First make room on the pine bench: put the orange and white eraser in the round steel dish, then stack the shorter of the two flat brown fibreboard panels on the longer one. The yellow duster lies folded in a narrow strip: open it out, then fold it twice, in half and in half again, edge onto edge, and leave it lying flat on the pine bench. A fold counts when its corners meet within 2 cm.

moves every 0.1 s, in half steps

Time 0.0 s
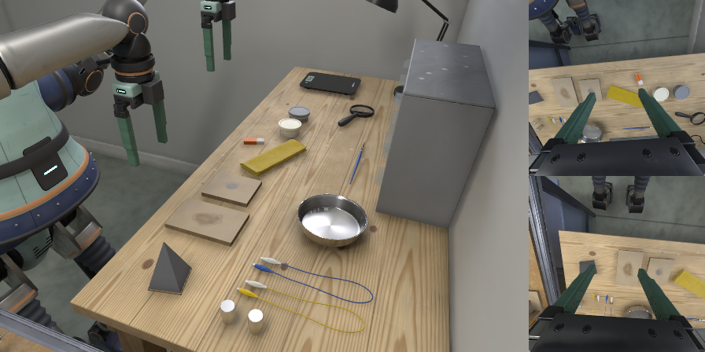C535 R448595406501600499535500594080e398548355 L473578483500600500535500594080e421538527

L500500500500500500496
L503514505499498496500
L509534513498492487492
L517558525496488481500
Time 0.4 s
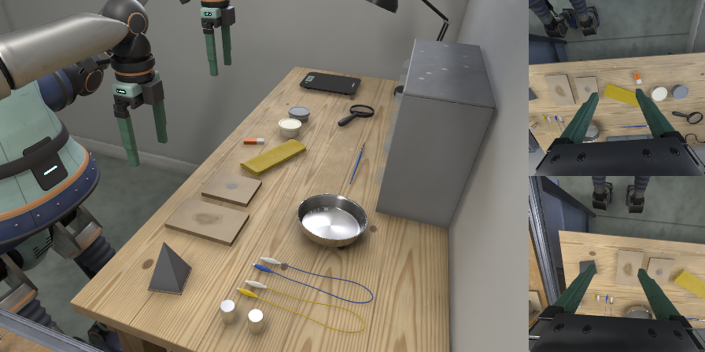C535 R448595406501600499535500594080e398548355 L475583485506600499531499595070e420540530

L523576530494484475493
L526586533494482470500
L526586533494482467494
L525586532494482467500
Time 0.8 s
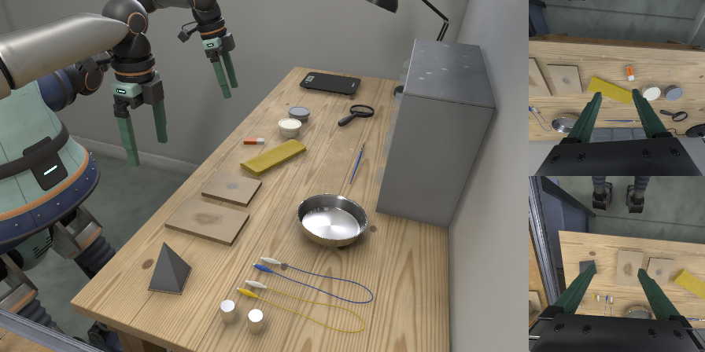C535 R448595406501600499535500594080e398548355 L481602492529596498517497598057e416552544

L525588532495482469493
L526586533495482469500
L527588535495480469496
L525574529495484472500
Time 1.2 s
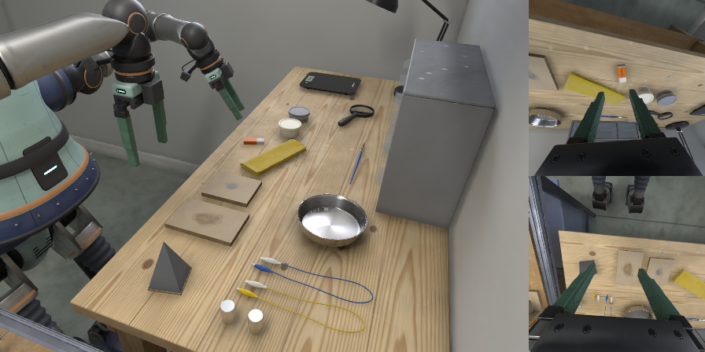C535 R448595406501600499535500594080e398548355 L486619498547588499504498600046e413575554

L519560521496488476500
L512538514499492484500
L505516511501494494500
hold
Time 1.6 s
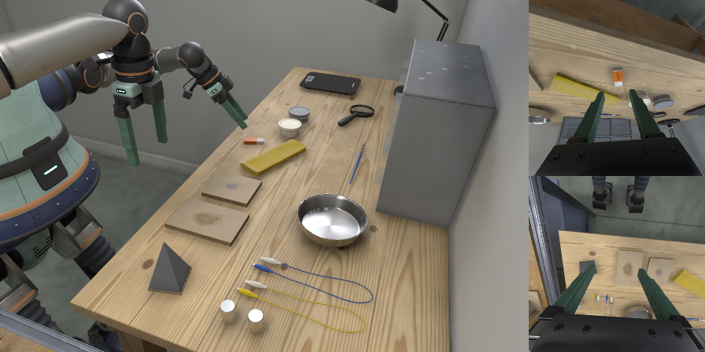C535 R448595406501600499535500594080e398548355 L488628501557582501498500600046e412602554

hold
L498504501
L503516500501500502500
L508532501501500504500
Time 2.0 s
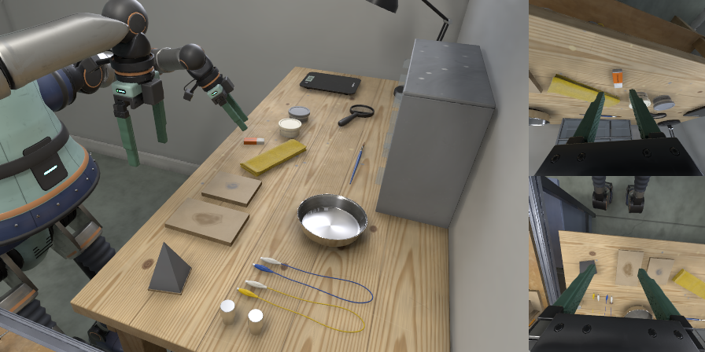C535 R448595406501600499535500594080e398548355 L489630502557582501498500600046e412602554

L510544503501500504500
L511550502501500504500
L511548502499500506500
L510538503
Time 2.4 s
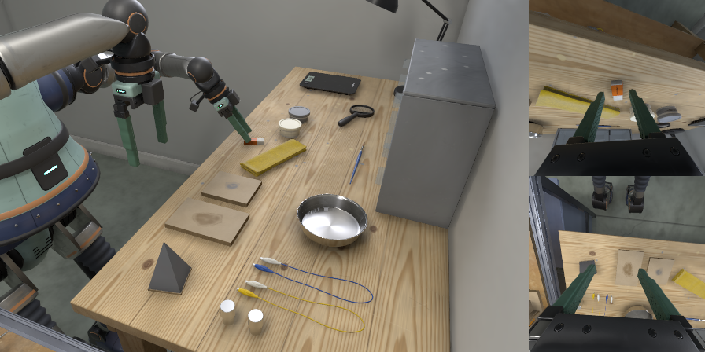C535 R448595406501600499535500594080e398548355 L491640502554584501497500600046e413603554

L504522499500500503500e502502499
L500508500e501494502
hold
L500500500500500500488
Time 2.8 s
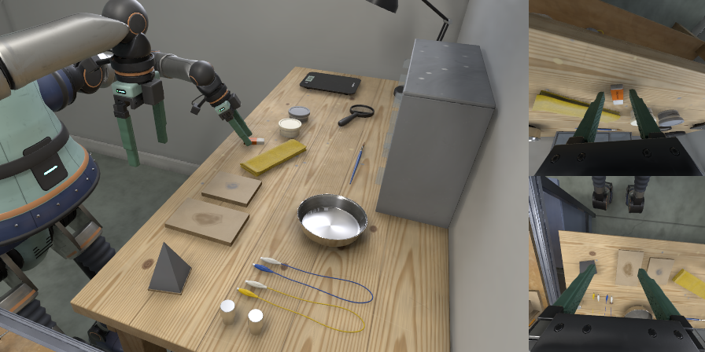C535 R448595406501600499535500594080e398548355 L491642502553585501497500600046e413603554

hold
hold
hold
L500500500500500500488
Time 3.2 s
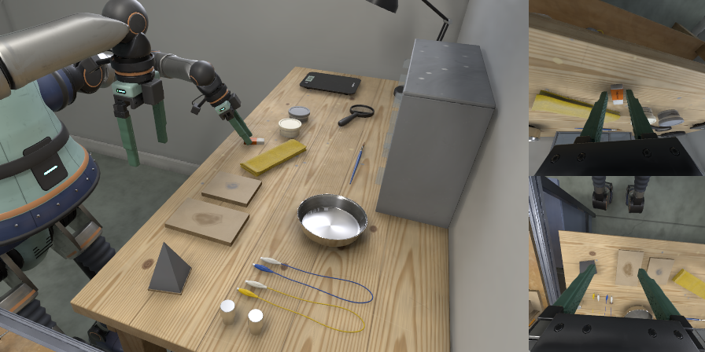C535 R448595406501600499535500594080e398548355 L492642502553585502497500600029e413603554

hold
hold
hold
L500500500500500500490
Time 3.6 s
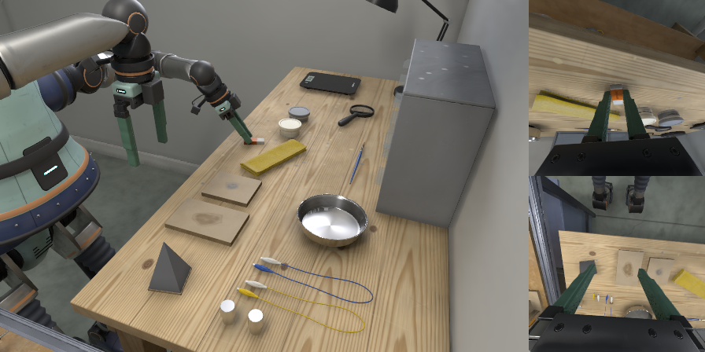C535 R448595406501600499535500594080e398548355 L492642502553585502497500600022e413603554

L500500500500500500490
L500500500500500500490
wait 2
L502482499
L502460496
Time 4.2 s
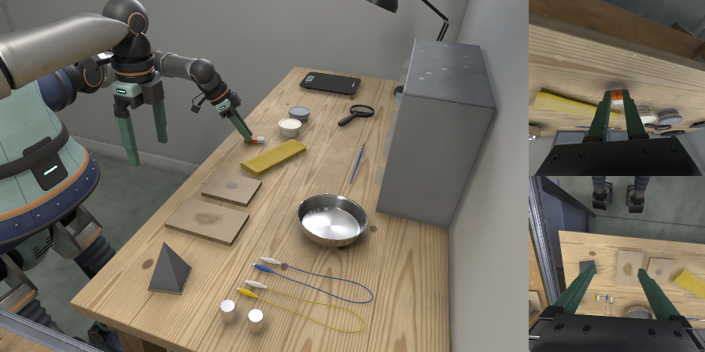C535 R448595406501600499535500594080e398548355 L492640502553585501497500600021e413603554

L503440490
L507428485e533510481
L518440466500504500500e553538460
L529464441500510500500
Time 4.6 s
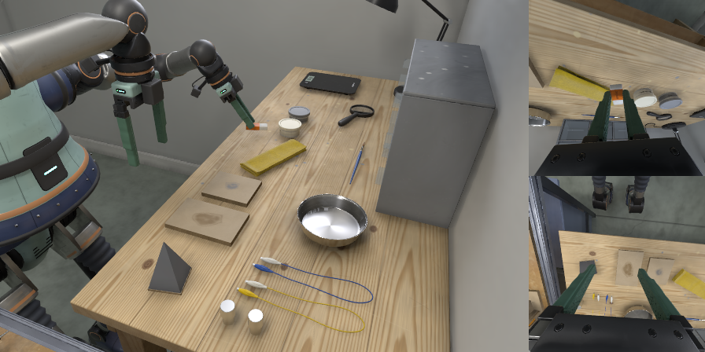C535 R448595406501600499535500594080e398548355 L493628498552585500499500600021e421605549

L538480422499512498500
L542490410499514498500
L542498407500516497500
L543500404500516497500
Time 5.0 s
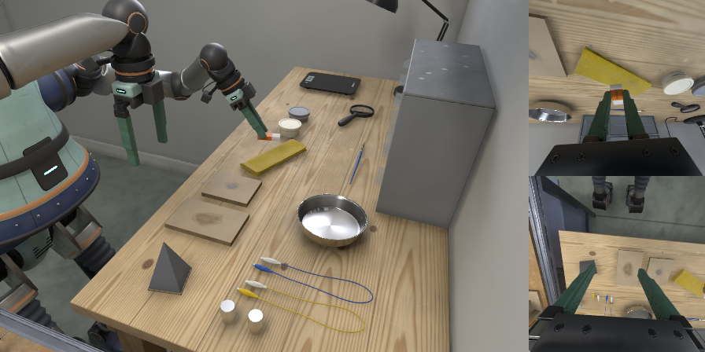C535 R448595406501600499535500594080e398548355 L502625479552585495510500600021e436613532

L542500407499514498500
L542500407499514498500
L543502404499516498500
L543500404499516498500
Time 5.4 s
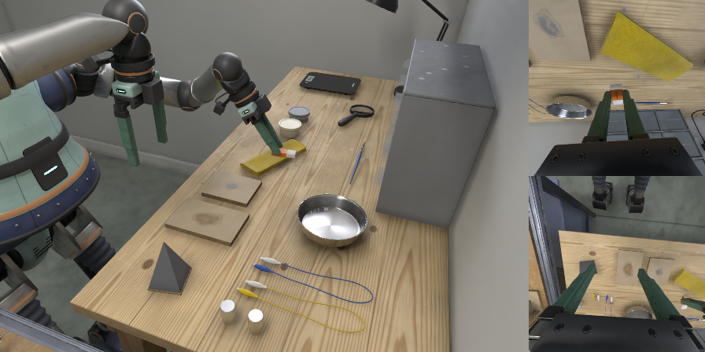C535 R448595406501600499535500594080e398548355 L513625456551585488522500597021e446614515

L543500404499514498500
L544500406499514498500
L544502406499516498500
L542502407499516498500
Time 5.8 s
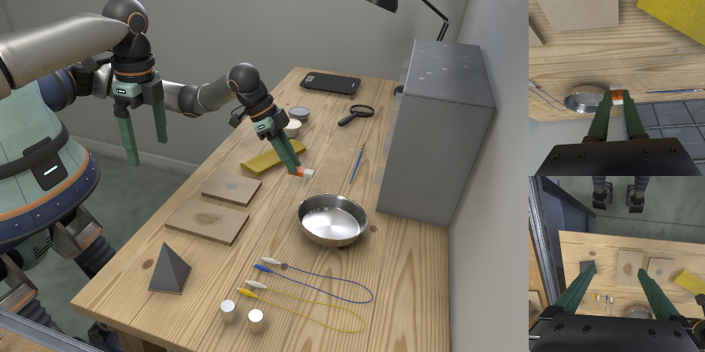C535 R448595406501600499535500594080e398548355 L522626436550585483533500594021e452610497

L542500407499514498500
L544500406499514498500
L540502414499514498500
L533502428499512498500
